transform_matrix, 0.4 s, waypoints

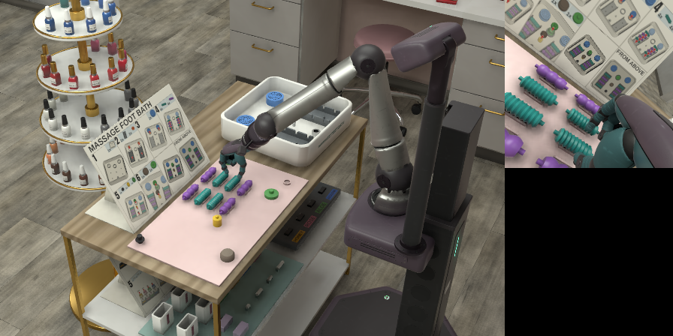R 545 130 67, 0 -1 -100, 100 1 0, 20, tips 15 23 124, 15 71 125, 7 44 74, -10 40 66, -21 39 59. Base. Camera -449 1700 1474, 41 -69 -60, -86 -51 0
matrix: -0.011 1.000 -0.005 0.545 1.000 0.011 -0.006 0.130 -0.006 -0.005 -1.000 0.067; gripper: 0.020; thumb: 0.015 0.023 0.124; index: 0.015 0.071 0.125; middle: 0.007 0.044 0.074; ring: -0.010 0.040 0.066; little: -0.021 0.039 0.059
base: 0.000 0.000 0.000

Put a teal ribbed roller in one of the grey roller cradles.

matrix: -0.002 1.000 -0.009 0.547 1.000 0.002 0.002 0.130 0.002 -0.009 -1.000 0.029; ring: -0.010 0.040 0.065
